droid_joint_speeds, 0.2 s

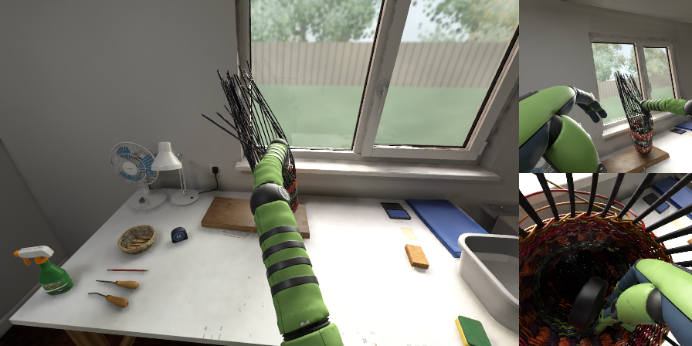R joints 10 59 -72 43 35 73 64, 691 -696 232, 27 32 -91, -32 -86 -40, 0, tips 16 41 147, 15 55 143, 6 37 66. L joints 15 31 21 64 50 78 -66, 666 149 559, -15 -72 -68, -42 67 -61, 118, tips 15 27 141, 23 -110 144, 6 -110 144. Torso joints 580. Head -40 29. Camera 44 -59 840, 67 -56 -49, -64 -77 0

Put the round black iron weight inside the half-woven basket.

[-0.02, 0.10, -0.08, 0.11, 0.13, -0.27, -0.23, 1.00, 0.000, 0.000, 0.000, 0.000, 0.000, 0.000, 0.000, 0.000, 0.000, 0.00, 0.00, 0.00, 0.00, 0.00, 0.00, 0.00, 0.00, 0.000, 0.000, 0.000, 0.000, 0.000, 0.000, 0.000, 0.000, 0.000, -0.001, 0.00, 0.00]
